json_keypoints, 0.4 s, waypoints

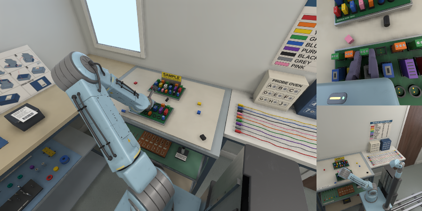R 302 -454 47, 3 -80 -60, -100 -3 -1, 19. Base. Head -63 43. Camera -23 112 626, 33 -65 -68, -89 -45 0
{"arm": {"points": [298.4, -358.4, 119.0, 321.1, -453.7, 47.1, 282.5, -454.7, 46.6]}, "base": [0.0, 0.0, 0.000], "head": [-1.099, 0.751]}

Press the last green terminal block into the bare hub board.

{"arm": {"points": [300.0, -359.6, 119.6, 328.8, -453.7, 45.9, 275.2, -455.0, 46.1]}}
